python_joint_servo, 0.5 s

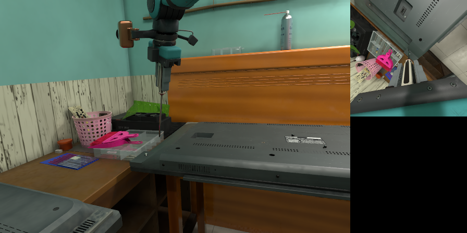R joints -4 14 82 -2 65 -94, 870 52 280, 33 0 -94, -93 -15 -32, 28. Camera 216 289 320, 90 -38 -20, -40 -92 -5
arm.servo_j([-0.071, 0.238, 1.437, -0.027, 1.129, -1.642])
arm.gripper.move(0.028)

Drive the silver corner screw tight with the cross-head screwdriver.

arm.servo_j([-0.050, 0.371, 1.283, 0.148, 1.306, -2.275])
arm.gripper.move(0.000)
